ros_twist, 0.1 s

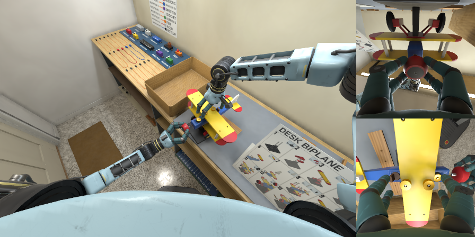R 501 -119 205, 0 -1 -100, -57 82 0, 99, tips 18 -58 132, 19 58 131, -19 58 131, -19 -58 131. L 422 -4 132, 55 -81 21, 83 56 -1, 29, tips 19 22 130, 19 -23 130, -19 -23 130, -19 23 130. Base. Head 5 57. Camera 123 6 692, 54 4 -84, 8 -100 0

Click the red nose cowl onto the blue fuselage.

right_twist: {linear: {x: -0.020, y: 0.000, z: -0.060}, angular: {x: 0.09, y: 0.02, z: 0.00}}
right_gripper: {position: 0.077}
right_thumb: {thumb_x: 0.000, thumb_y: 0.000, thumb_z: 0.000}
right_index: {index_x: 0.000, index_y: 0.000, index_z: 0.000}
right_middle: {middle_x: 0.000, middle_y: 0.000, middle_z: 0.000}
right_ring: {ring_x: 0.000, ring_y: 0.000, ring_z: 0.000}
left_twist: {linear: {x: 0.014, y: -0.028, z: -0.012}, angular: {x: 0.17, y: 0.10, z: 0.09}}
left_gripper: {position: 0.014}
left_thumb: {thumb_x: 0.000, thumb_y: 0.000, thumb_z: 0.000}
left_index: {index_x: 0.000, index_y: 0.000, index_z: 0.000}
left_middle: {middle_x: 0.000, middle_y: 0.000, middle_z: 0.000}
left_ring: {ring_x: 0.000, ring_y: 0.000, ring_z: 0.000}
cmd_vel: {linear: {x: 0.000, y: 0.000}, angular: {z: 0.00}}
head: {pan: 0.00, tilt: 0.00}
